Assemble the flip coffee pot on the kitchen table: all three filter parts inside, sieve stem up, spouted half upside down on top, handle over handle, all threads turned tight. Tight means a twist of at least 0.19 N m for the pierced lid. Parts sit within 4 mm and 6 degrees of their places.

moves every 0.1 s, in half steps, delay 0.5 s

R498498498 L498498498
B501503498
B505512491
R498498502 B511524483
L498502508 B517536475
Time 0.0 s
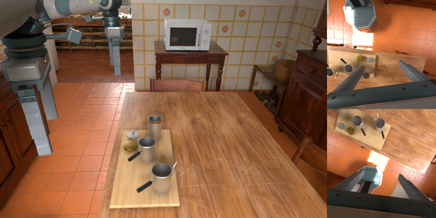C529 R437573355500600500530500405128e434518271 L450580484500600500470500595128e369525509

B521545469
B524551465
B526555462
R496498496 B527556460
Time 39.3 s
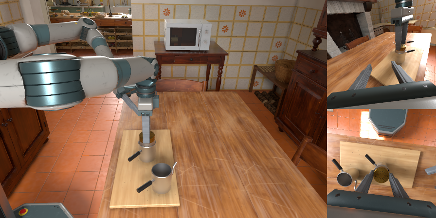C529 R486625425500600501498499600056e447540351 L484622471563541434428500431074e395554574

R498456498
R496436494506490502500
R492428486518474505500
R489442474534454509500 L496486492500508500500
R485460465550438510500 L497468480502518500500
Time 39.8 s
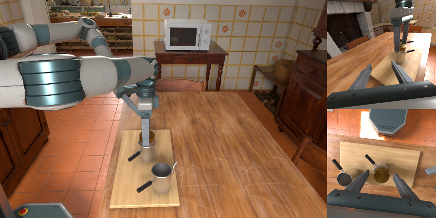C529 R486625425500600500498500600090e447540351 L484622471563541434428500431074e395554574

R482478457564428508500 L497458460508538500500
R480486455572426503500 L492460440514562502500
R482486451580432497500 L488470430526578505500
R482486451586438489500 L484478433538584509500
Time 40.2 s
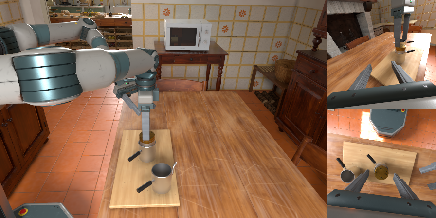C529 R486617425499600504493496600090e446536348 L484622471563541434428500431074e395554574

R482488447591450481500 L486482438554580512500
R484488443597460473500 L490486448568570512500
R486492436599476464500e408638403 L499484460582556511500
R490496432597492457500 L507482474592540509500e595356310
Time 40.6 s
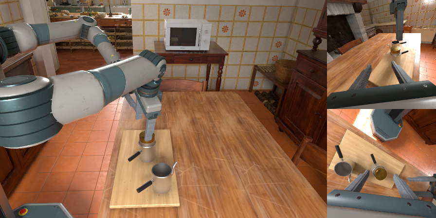C529 R483612419486593533458465583090e442546328 L484617465550543425416502446074e397551572

R492502430588508451500 L513478486594522505500e573374311
R496508434576524449500e377620428 L518476493588508499500e556408326
R500512436564534450500 L520476497578498495500e541436346
R502518440548544452500 L518478499562494494500e530464381
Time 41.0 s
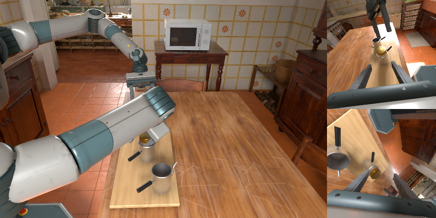C529 R481610411477568569432437539090e431567308 L482614455510565425401505490074e414539556

R504524440536552455500e378576452 L514482502546492492500e523482411
R504528440524556457500e378564458 L508486502532492493500e516494437
R506534438513562460500e377560466 L504490502520496495500
R506538436503568462500e375562476
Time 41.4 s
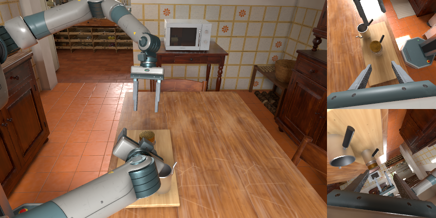C529 R480610399489529595416446507090e413589292 L484611451496594466400499510074e428517527

R506544430491574464500e375560484
R505554428477576467500
R502560436473564475500
R500562456479544485500
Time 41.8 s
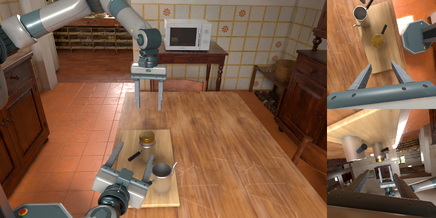C529 R481613388521504598408468521090e392602283 L487608450499600496400500506074e432511511

R499548478490524492500
R500528492 L498500502
hold
hold
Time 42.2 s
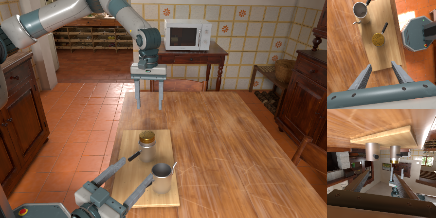C529 R482621377558498581419489557090e370611279 L488608450500600500400500505074e432511509

hold
hold
hold
hold
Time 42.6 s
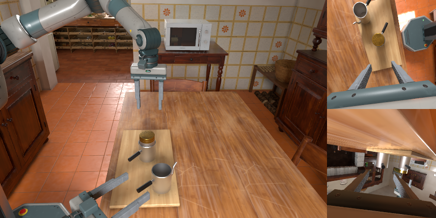C529 R483630371573500569431500573090e360620282 L488608450500600500400500505074e432511509

hold
R498498504 L498500504
R498498506 L496500506
hold
R498498506
hold
L498498502
hold
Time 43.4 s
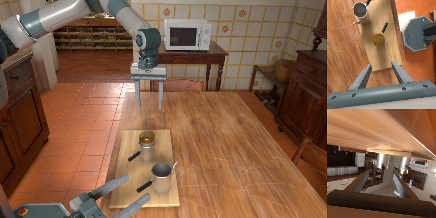C529 R483630371573500568432500573090e360620282 L488608450500600500400500505074e432511509

R500498502500500500460
R506506510500500500460
R517516521500502500461
R525524529
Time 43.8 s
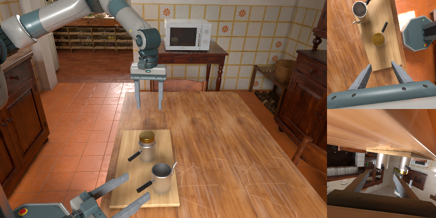C529 R483630372573500568432500573090e360620282 L488608451500600500400500505074e432511509

R531528533
R529524531498502500500
R525516527
R515508517
R506502510
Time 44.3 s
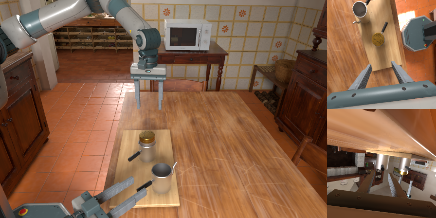C529 R484631373573500568432500573050e362621284 L488608451500600500400500505074e432511509

hold
hold
R498498502500500500460
hold
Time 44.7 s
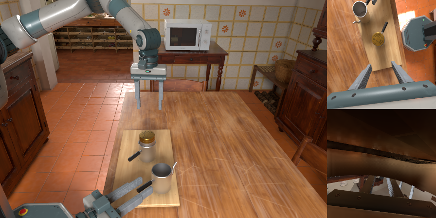C529 R489636378574500568432500574040e366626289 L488608451500600500400500505074e432511509

hold
hold
R498496502
R498476502
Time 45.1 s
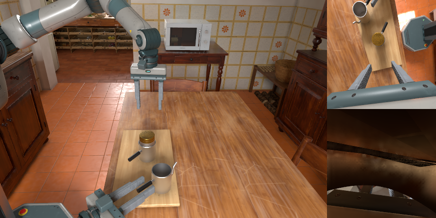C529 R490636379574500567433500574040e368626290 L488608451500600500400500505074e432511509

R498450502502500500500
R496430502519498515500
R496424506541498535500
R492428512562494554500
R493434518574494565500
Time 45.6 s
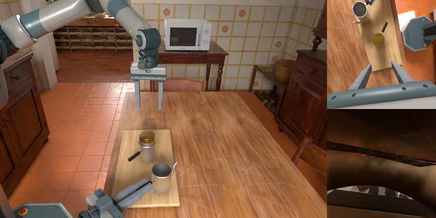C529 R490636379574500567433500574013e368626290 L488608451500600500400500505074e432511509

R491442520579494571500
R489448524579494573500
R489454528579494573500
R487460532579492575500
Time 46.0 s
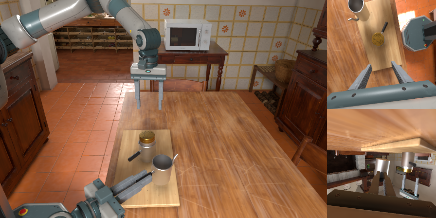C529 R490626379573500568433482572013e371619285 L488608451500600500400500505074e432511509

R487466536579492577500
R485470539577492577500
R483478541575494579500
R484482545575494579500
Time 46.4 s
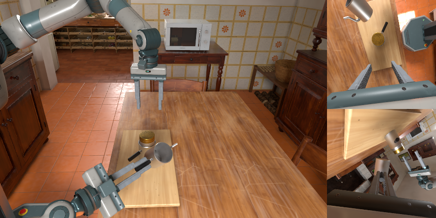C529 R489617383571500571451428549013e375612281 L488608451500600500400500505074e432511509

R482488547575494581500
R484492549573492581500
R482496549573492581500
R482498551571492582500e509538536
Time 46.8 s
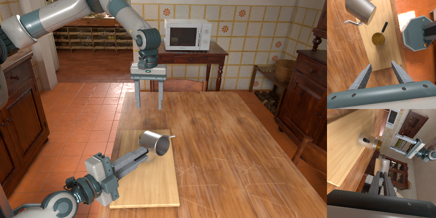C529 R487611388568499573490401508013e378610281 L488608451500600500400500505074e432511509

R480498553571492584500e502554544
R478498557571494584500e498564554
R476496561567494582500e494570564
R476498563563494576500e493576576
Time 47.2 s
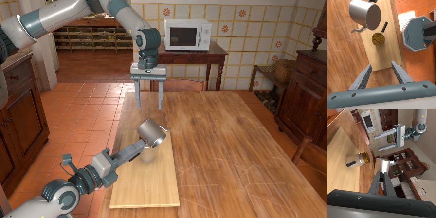C529 R484610396565500576538413467013e380612283 L488608451500600500400500505074e432511509

R480508557546494554500e491566570
R484520549527498529500e492550554
R489520532e495528532
Re499512516
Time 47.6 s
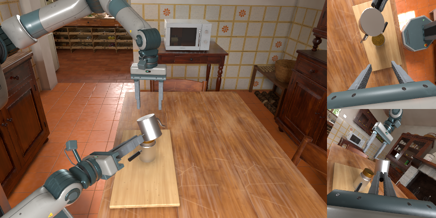C529 R481610404562500578572461443013e381620290 L488608451500600500400500505074e432511509

R494504506500500500500
hold
hold
hold
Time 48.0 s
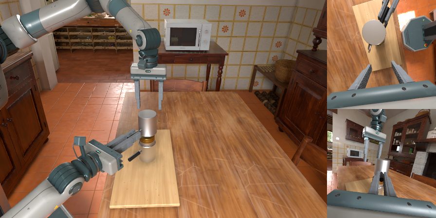C529 R479612413561500580580499439013e378632301 L488608451500600500400500505074e432511509

R498496502
hold
hold
R496506502
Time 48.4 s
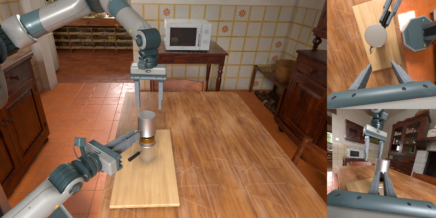C529 R478614414561500580580500439013e377633303 L488608451500600500400500505074e432511509

R496516502
R496524502
R498524502
hold
R498506502
R498498500500500500500
hold
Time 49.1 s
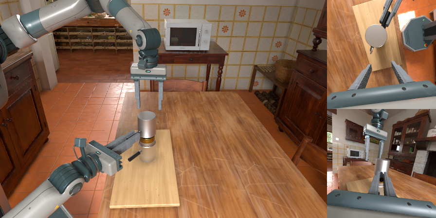C529 R478615414561500580580500439013e377633303 L488608451500600500400500505074e432511509

hold
hold
R496508502
R496520502
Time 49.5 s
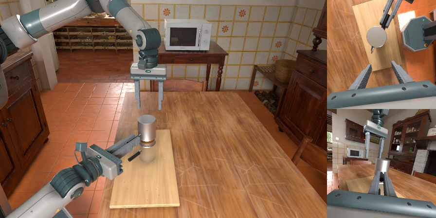C529 R478618414561500580580500439013e377633302 L488608451500600500400500505074e432511509

R496526502
R498526502
R498522502
R498516502
hold
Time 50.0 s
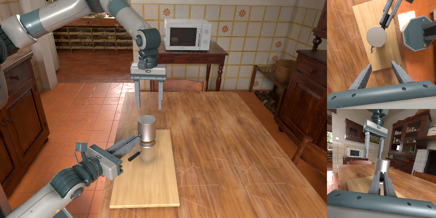C529 R478619414561500580580500439013e377632302 L488608451500600500400500505074e432511509

hold
hold
R496500502500500500531
hold
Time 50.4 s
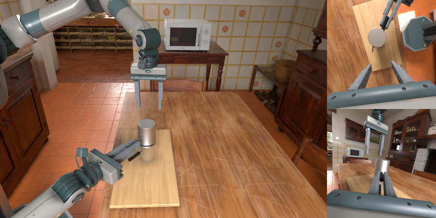C529 R478623414561500580580500439013e377631300 L488608451500600500400500505074e432511509

hold
hold
R496496500 L498498504
R490484490 L498496512
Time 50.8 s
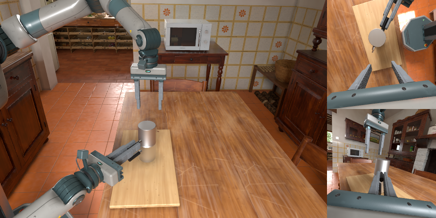C529 R478625414561500580580500439013e378631300 L488608451500600500400500505074e432511509

R481468481 L499494522
R473446469 L499490532
R467428463e473490475 L499490538
R465418463e475490475 L499488542
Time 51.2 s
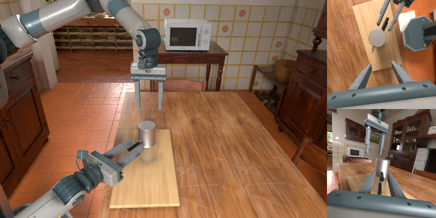C529 R478625414561500580580500439044e378631300 L488608451500600500400500505074e432511509

R469416465e483488477 L499490542
R475426473e491486480 L499490536
R481442481e497486484 L499492528
R488466490e502490490
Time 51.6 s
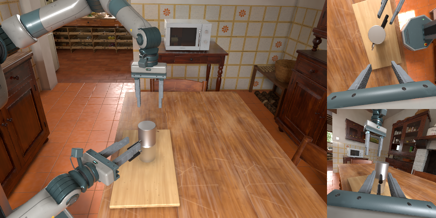C529 R475619410561500580580500439044e375630298 L488607454500600500400500505074e431511511

R492484496e502494496
Re504498500
L498498502
hold
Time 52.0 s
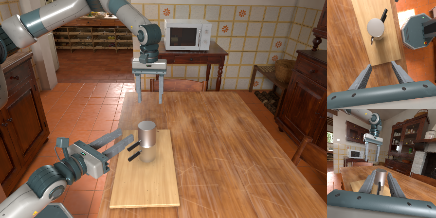C529 R470606405561500580580500439044e371629294 L488606461500600500400500505074e429510516

hold
hold
hold
hold
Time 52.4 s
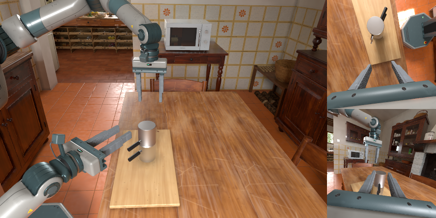C529 R470604403561500580580500439044e370627293 L488605462500600500400500505074e429510518

hold
hold
hold
hold
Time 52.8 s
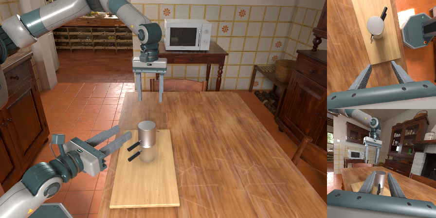C529 R470604403561500580580500439044e370627292 L488605462500600500400500505074e429510518

hold
hold
hold
hold
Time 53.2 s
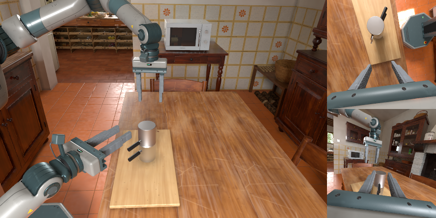C529 R470604403561500580580500439044e370627292 L488605462500600500400500505074e429510518

done
